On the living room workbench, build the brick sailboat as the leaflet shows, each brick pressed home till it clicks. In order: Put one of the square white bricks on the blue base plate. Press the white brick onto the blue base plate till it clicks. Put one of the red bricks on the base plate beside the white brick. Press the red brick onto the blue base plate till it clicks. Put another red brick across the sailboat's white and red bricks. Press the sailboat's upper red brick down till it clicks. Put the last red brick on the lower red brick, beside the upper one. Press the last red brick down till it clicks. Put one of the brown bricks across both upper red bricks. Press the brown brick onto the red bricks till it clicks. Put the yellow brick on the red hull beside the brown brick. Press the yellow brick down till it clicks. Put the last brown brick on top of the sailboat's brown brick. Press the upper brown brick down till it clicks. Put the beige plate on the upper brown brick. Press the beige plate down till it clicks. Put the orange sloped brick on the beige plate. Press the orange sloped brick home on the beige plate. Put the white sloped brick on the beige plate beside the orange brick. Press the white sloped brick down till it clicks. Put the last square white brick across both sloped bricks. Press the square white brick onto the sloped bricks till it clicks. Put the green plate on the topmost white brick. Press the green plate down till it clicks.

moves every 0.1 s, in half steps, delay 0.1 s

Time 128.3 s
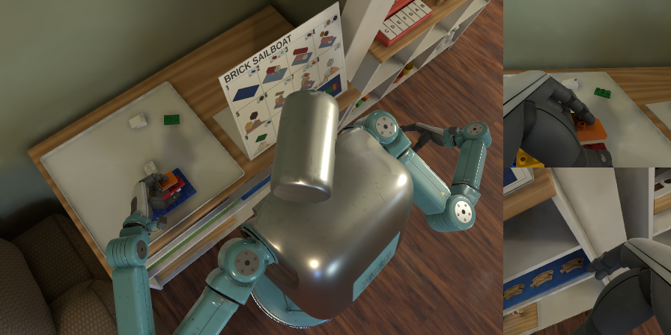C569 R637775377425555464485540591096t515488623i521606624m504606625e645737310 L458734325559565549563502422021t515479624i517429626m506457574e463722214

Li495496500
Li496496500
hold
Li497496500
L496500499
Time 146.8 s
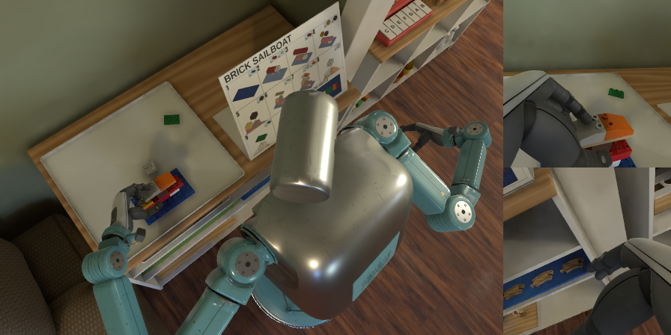C569 R637774377425555464485540591096t515488623i521606624m504606625e645737310 L448733318559565548562501422024t515480624i514425626m506456574e464724213

L503484504
L499468504i500498500
L492454512i501502499
L479442522500502500500i502503499
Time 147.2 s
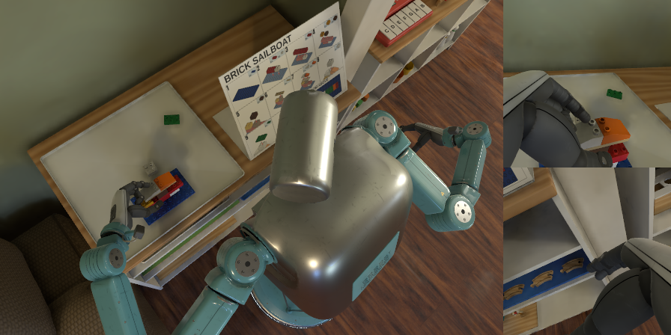C569 R637774377425555464485540591096t515488623i521606624m504606625e645737310 L448729318560565547562499421028t515481624i513421626m506456574e462723214

L464448538500504500500
L450468555500504500500i501501500
L446506564500504500500
L451544559502504500500
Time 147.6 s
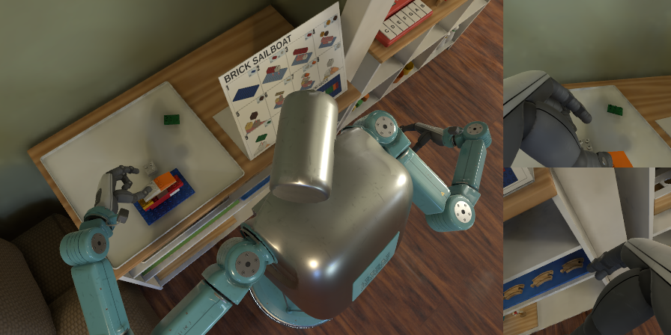C569 R637774377425555464485540591096t515488623i521606624m504606625e645737310 L442719326561565545560499420026t515481624i515424625m506456574e452717222

L460572549
L468586542502502500500
L477588534
L486582529
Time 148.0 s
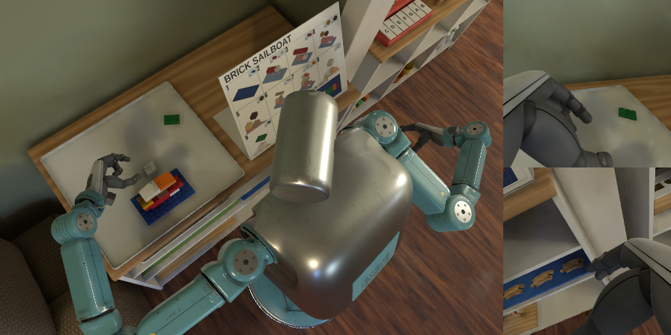C569 R637774377425555464485540591096t515488623i521606624m504606625e645737310 L433732337563564544557500418026t515481624i515424625m506456574e445715230

L493568521500500502500
L498550514
L502532510
L503514504500500500500
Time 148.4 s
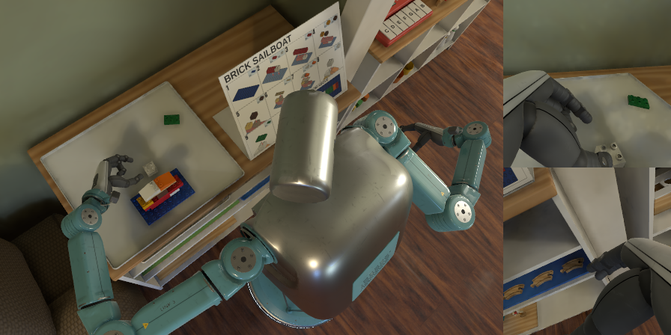C569 R637774377425555464485540591096t515488623i521606624m504606625e645737310 L431747342563564544557500418026t515481624i515424625m506456574e442716234

hold
hold
hold
L509508507
L518520511
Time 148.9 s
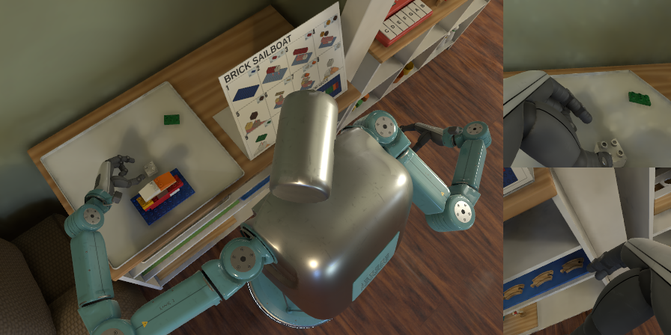C569 R637774377425555464485540591096t515488623i521606624m504606625e645737310 L431748342563564544557500418026t515481624i515424625m506456574e442716234

L525532516
L527538518
L523538514
L513530508
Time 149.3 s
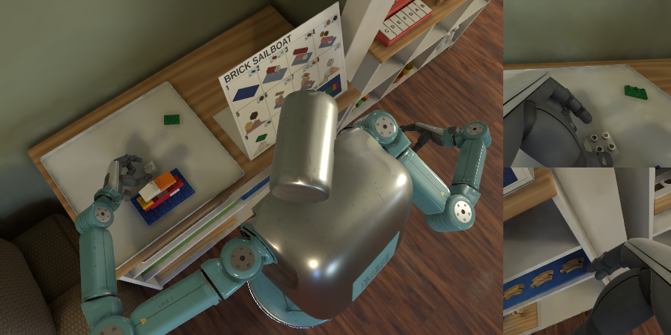C569 R637774377425555464485540591096t515488623i521606624m504606625e645737310 L436754345563564544557500418026t515481624i515424625m506456574e441717235

L505518503
hold
hold
hold
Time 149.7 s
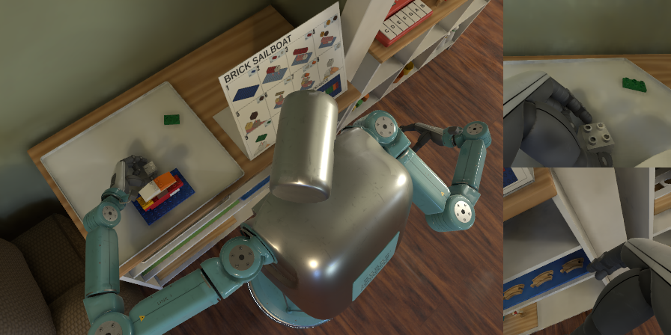C569 R637774377425555464485540591096t515488623i521606624m504606625e645737310 L438758346563564544557500418026t515481624i515424625m506456574e440718236

Lt501496500i500504500
hold
Lt500496500i500504500
Lt500497500i500504500
Lt500497500i500504500
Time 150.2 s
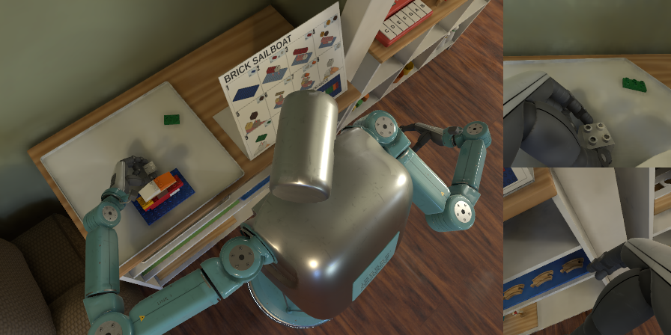C569 R637774377425555464485540591096t515488623i521606624m504606625e645737310 L438758346563564544557500418020t515478624i515428625m506456574e440718236

Lt500497500i500504500
Lt500497500i500504500
Lt500499500i500502500
Lt501492498i501508498m500500498
Lt501485497i502515496m500500497
Lt501483496i502517495m500500497
Lt501483496i502517495m500500497
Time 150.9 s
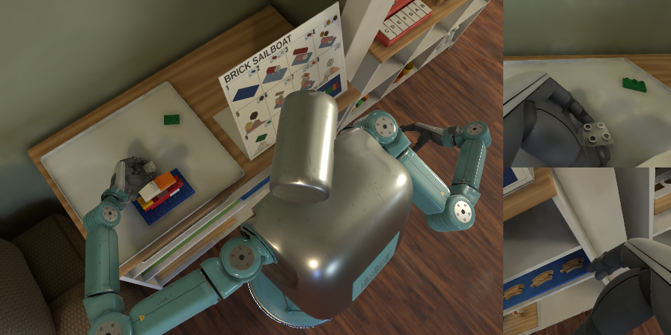C569 R637774377425555464485540591096t515488623i521606624m504606625e645737310 L438758346563564544557500418015t515474624i516433625m507456572e440718236

Lt501482495i502518495m500500497
Lm500500497
Lm500500497
L500498500
L500482500m500500497
L502464500
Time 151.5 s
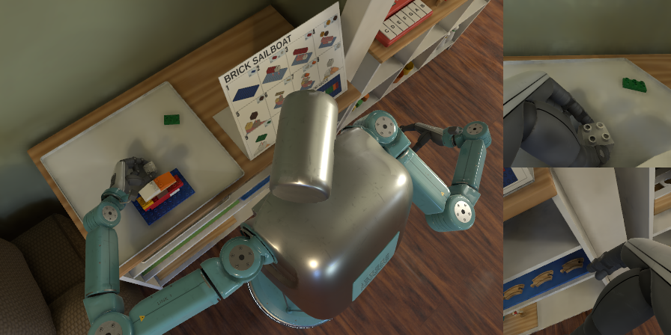C569 R637774377425555464485540591096t515488623i521606624m504606625e645737310 L438758346563564544557500418014t515474624i515433625m507456567e440718236

L503444495m500500497
L504428489
L507412483500498500500
L513404478500496500500m500499499
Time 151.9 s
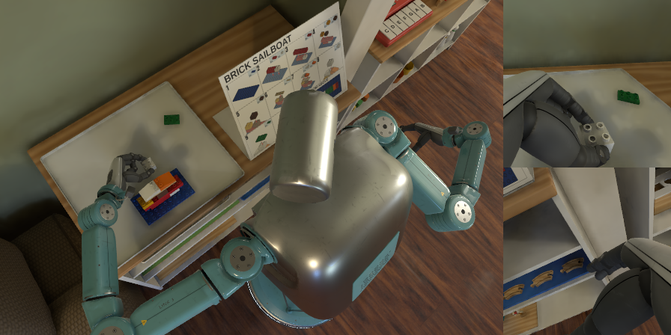C569 R637774377425555464485540591096t515488623i521606624m504606625e645737310 L438747345563564544557500418014t515474624i515433625m507456564e442716234

L516400473500496500500
L519400466500496500500
L523408456500496500500
L529426444502496500500
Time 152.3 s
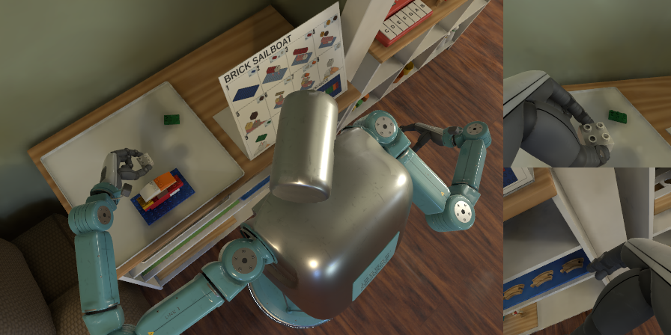C569 R637774377425555464485540591096t515488623i521606624m504606625e645737310 L441727339561565546560500420015t515474624i515433625m507455563e445714230

Re502500500 L531476442502494500500e541526455
L530526446500494500500
L521548466500496500500
L510548484
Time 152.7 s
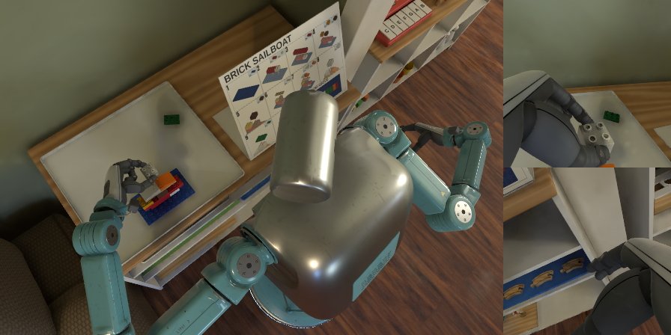C569 R637774377425555464485540591096t515488623i521606624m504606625e645737310 L447720328559565549563501423015t515474624i515433625m507455563e453718221

L501538496
L500528498
L500516500
L500506500
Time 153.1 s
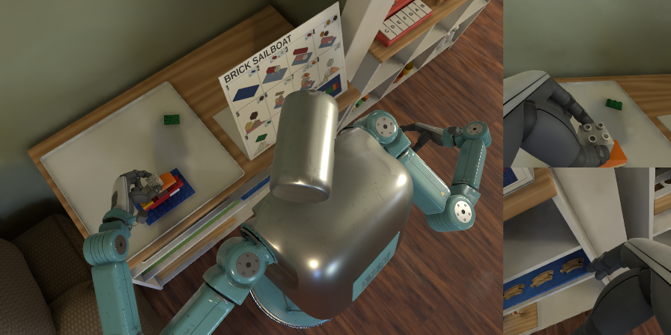C569 R637774377425555464485540591096t515488623i521606624m504606625e645737310 L448729326558565549564501423015t515474624i515433625m507455563e457721217

hold
hold
L500502500502500500500
L500502500504500499500
L500504500
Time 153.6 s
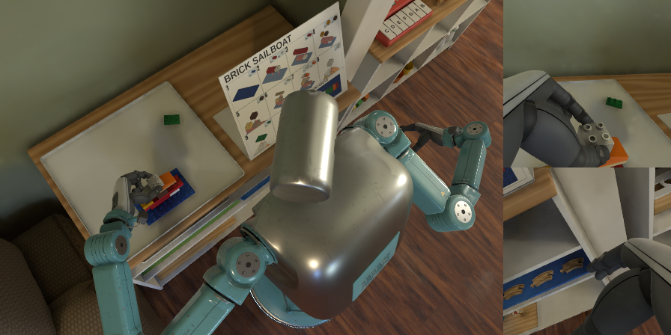C569 R637774377425555464485540591096t515488623i521606624m504606625e645737310 L448730326558564549564501423015t515474624i515433625m507455563e458721217

hold
L500506500
L500506500
hold
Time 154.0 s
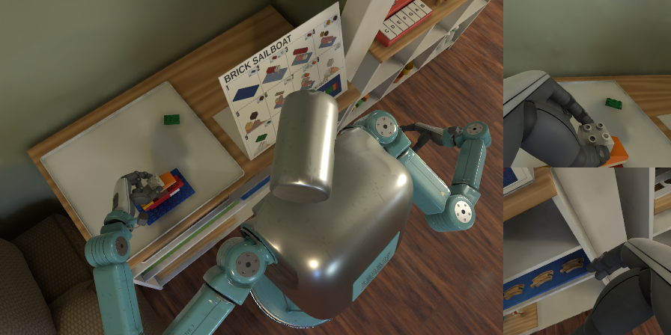C569 R637774377425555464485540591096t515488623i521606624m504606625e645737310 L448730326559564550564502423015t515474624i515433625m507455563e458721217

hold
Lt500491498i502509498
Lt499500500i500501500
Lt500501500i500499500
L500500502t500501500i500499500
L500492502t500502500i500498500
L500484500t500502500i500497500
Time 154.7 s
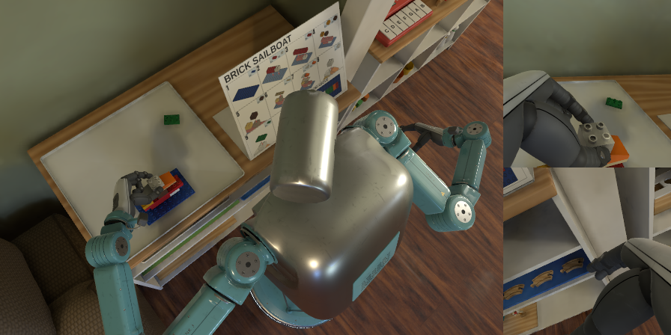C569 R637774377425555464485540591096t515488623i521606624m504606625e645737310 L448731326559564550564502423018t515476624i515431625m507455563e458721217

L503478493t500503500i500497500
L510476488t500502500m500500501
L517484481i500498500m500501505
L520494476i500499500m500500506
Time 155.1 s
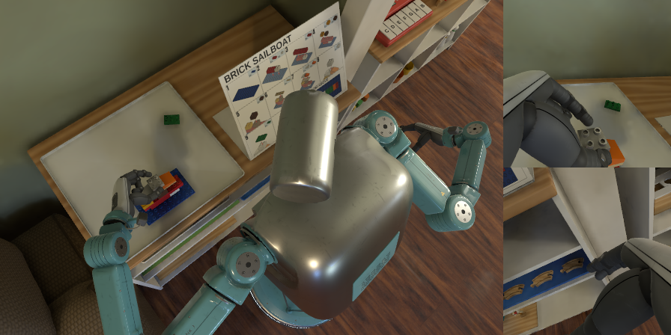C569 R637774377425555464485540591096t515488623i521606624m504606625e645737310 L449727325559564550564502423022t515479624i515428626m507455563e458721216

L517504481m500500506
L509510490m500500505
L503520495m499501505
L500526498
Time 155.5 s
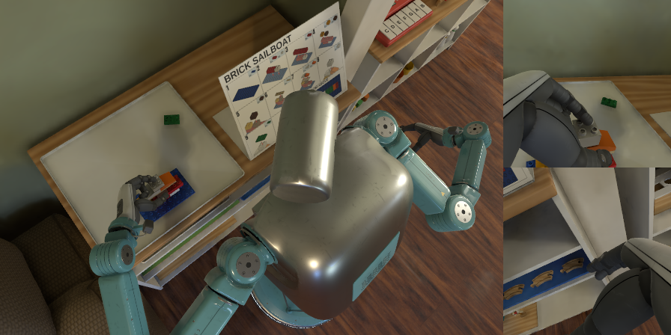C569 R637774377425555464485540591096t515488623i521606624m504606625e645737310 L453727321558564550564502423023t515479624i515427626m507455571e462723214

L500530498
L498530498m500500501
Le502506500
Li497499500
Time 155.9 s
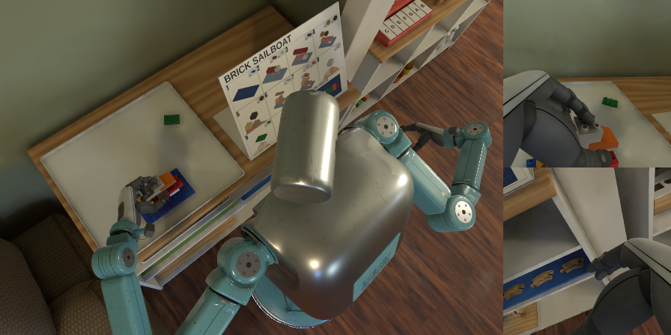C569 R637774377425555464485540591096t515488623i521606624m504606625e645737310 L452729321558563552564505423022t515479624i518428625m506456574e464724213

L502514502i496499500
L504506501i495498500
L504504501
Li495499500
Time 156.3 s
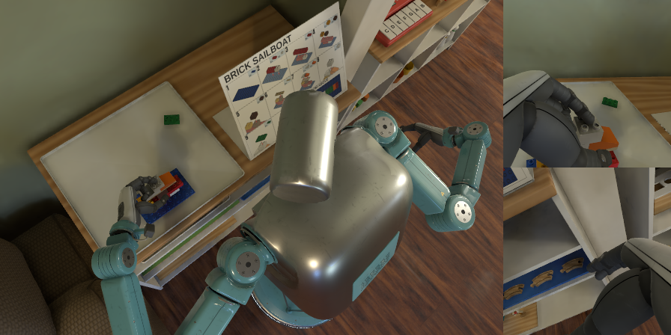C569 R637775377425555464485540591096t515488623i521606624m504606625e645737310 L452729321558563552564505423022t515479624i517427625m506456574e464725213

Li495499500
hold
Li496500500
hold
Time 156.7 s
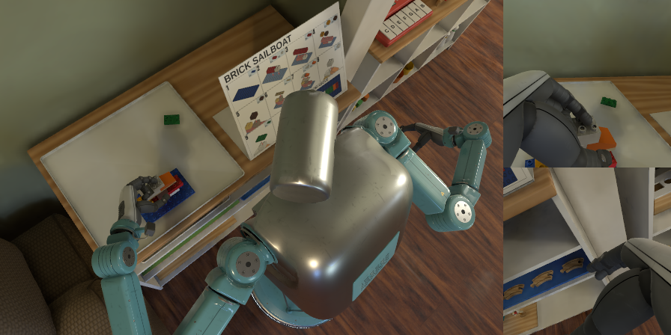C569 R637774377425555464485540591096t515488623i521606624m504606625e645737310 L453728321558563551564504423023t515479624i515427625m506456574e464724213

L498506500i497500500
L498496500
L497484505496502499500
L496470515498506498500i498500500
L490468538498514498500i501501500
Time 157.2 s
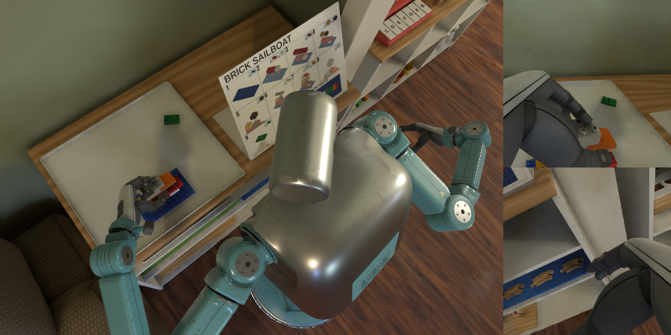C569 R637774377425555464485540591096t515488623i521606624m504606625e645737310 L452727321559564550563503423023t515479624i514426626m506456574e462723214

L481476570498522500500
L475490595500526500500
L474504610500526500500
L474518612500524500500e427454607
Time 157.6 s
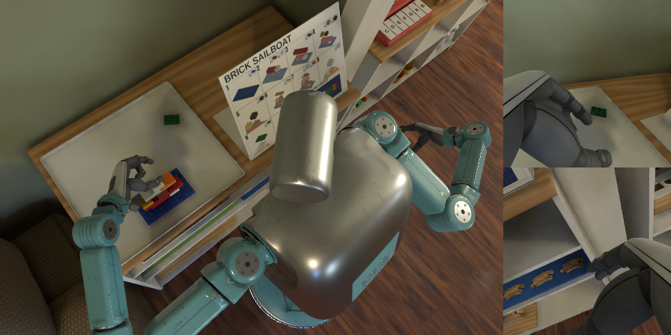C569 R637774377425555464485540591096t515488623i521606624m504606625e645737310 L449721334565564540551502414023t515479624i515426626m506456574e447715227

L474528612500522500500
L474536610500520500500
L475546607500520500500
L477552603500520500500
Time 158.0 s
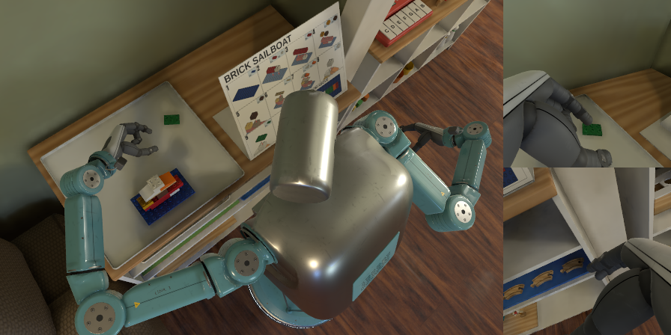C569 R637774377425555464485540591096t515488623i521606624m504606625e645737310 L444726357572564528535501406023t515479624i515426626m506456574e434708251

L480558601500520500500
L483562596500522502500
L488564587500524502500e503546627
L495560568500520500500e511550604
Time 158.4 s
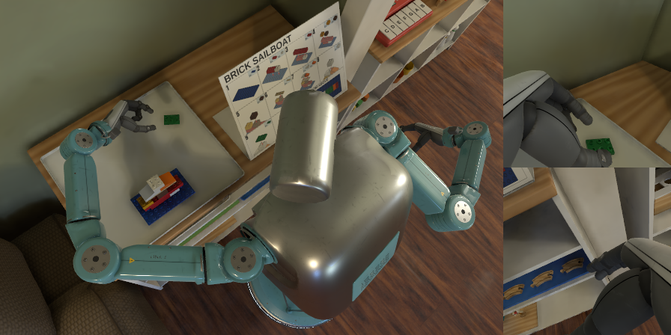C569 R637774377425555464485540591096t515488623i521606624m504606625e645737310 L440738378575564515520500402023t515479624i515426626m506456574e429712278

L501552544500512500500
L502532524
L502512510500502502500
L500504502
